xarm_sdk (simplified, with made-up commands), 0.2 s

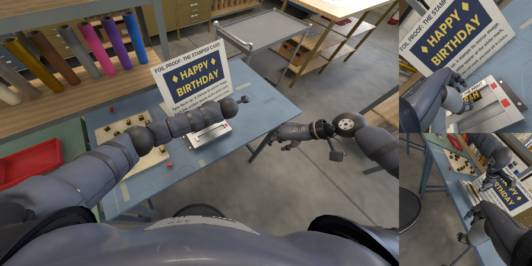R 400 -301 132, 1 5 -100, 34 94 5, 21, tips 15 22 125, 15 72 126, 7 43 74, -10 40 66, -21 39 59. L 573 -39 86, 5 2 -100, -85 -52 -5, 24, tips 15 -20 125, 15 -72 125, 6 -44 74, -10 -41 65, -22 -39 59. Base. Camera 119 1 675, 52 2 -85, 3 -100 0
right.set_servo_cartesian([400.3, -301.1, 132.2, 177.1, -0.5, 159.9])
right.set_gripper_position(186)
right.move_thumb(15.3, 21.9, 124.6)
right.move_index(14.9, 72.3, 125.5)
right.move_middle(6.6, 43.4, 73.7)
right.move_ring(-9.7, 40.1, 66.3)
right.move_little(-21.3, 39.4, 59.1)
left.set_servo_cartesian([572.8, -39.2, 86.4, -177.0, -0.2, -58.9])
left.set_gripper_position(209)
left.move_thumb(15.1, -19.5, 124.8)
left.move_index(15.2, -72.3, 125.2)
left.move_middle(6.1, -44.0, 73.9)
left.move_ring(-9.8, -41.1, 64.8)
left.move_little(-21.6, -39.5, 58.7)
base.move(0.0, 0.0, 0.0)

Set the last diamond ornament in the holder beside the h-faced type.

right.set_servo_cartesian([400.2, -300.5, 132.6, 177.1, -0.4, 159.8])
right.set_gripper_position(187)
right.move_thumb(15.3, 22.1, 124.6)
right.move_index(14.8, 72.0, 125.5)
right.move_middle(6.5, 43.5, 73.9)
right.move_ring(-9.8, 40.1, 66.4)
right.move_little(-21.3, 39.7, 59.1)
left.set_servo_cartesian([560.8, -1.0, 94.2, -177.0, -0.2, -69.9])
left.set_gripper_position(192)
left.move_thumb(15.0, -20.4, 124.7)
left.move_index(15.2, -71.5, 125.5)
left.move_middle(6.0, -44.1, 74.2)
left.move_ring(-9.8, -40.2, 65.9)
left.move_little(-20.8, -39.6, 59.3)
